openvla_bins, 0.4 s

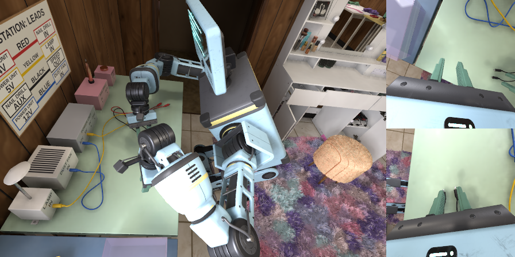R -202 49 832, 4 91 41, -90 20 -38, 30. L -154 174 624, -31 70 64, -31 -71 63, 30. Base. Camera 729, 14 -68 -72

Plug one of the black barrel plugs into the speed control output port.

121 140 139 130 133 128 69 128 128 128 128 128 128 69 128 128 128
